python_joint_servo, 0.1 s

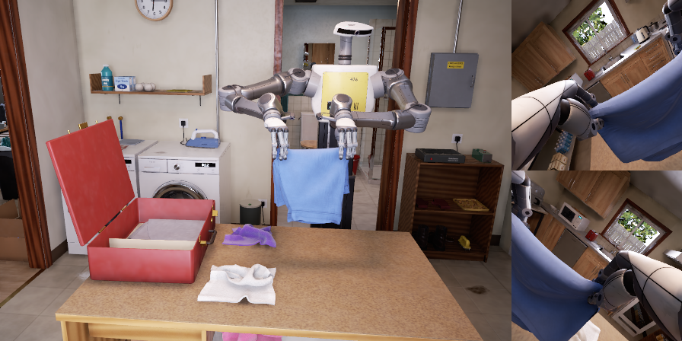R joints 55 64 -61 102 34 -41 57, 778 -286 408, 33 8 -94, 92 22 34, 4, tips 16 37 135, 25 55 136, 10 58 137, -11 53 132. L joints 70 18 -70 90 14 -89 87, 742 -70 407, 33 3 -94, -94 -9 -33, 1, tips 18 -47 131, 28 -65 136, 5 -64 135, -11 -57 131. Torso joints 933. Base. Camera 2144 -264 729, -96 -8 -27, -9 100 1
right.servo_j([0.954, 1.121, -1.060, 1.773, 0.593, -0.719, 0.999])
right.gripper.move(0.004)
right.move_thumb(0.016, 0.037, 0.135)
right.move_index(0.025, 0.055, 0.136)
right.move_middle(0.010, 0.058, 0.137)
right.move_ring(-0.011, 0.053, 0.132)
left.servo_j([1.220, 0.317, -1.215, 1.568, 0.251, -1.549, 1.522])
left.gripper.move(0.001)
left.move_thumb(0.018, -0.047, 0.131)
left.move_index(0.028, -0.065, 0.136)
left.move_middle(0.005, -0.064, 0.135)
left.move_ring(-0.011, -0.057, 0.131)
torso.move(0.933)
base.move(0.000, 0.000, 0.000)

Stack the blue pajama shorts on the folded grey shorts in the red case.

right.servo_j([0.965, 1.139, -1.068, 1.735, 0.648, -0.671, 0.947])
right.gripper.move(0.000)
right.move_thumb(0.023, 0.085, 0.110)
right.move_index(0.019, 0.029, 0.122)
right.move_middle(0.005, 0.042, 0.128)
right.move_ring(-0.011, 0.052, 0.131)
left.servo_j([1.241, 0.267, -1.219, 1.503, 0.245, -1.554, 1.530])
left.gripper.move(0.000)
left.move_thumb(0.022, -0.080, 0.112)
left.move_index(0.021, -0.040, 0.125)
left.move_middle(0.005, -0.050, 0.129)
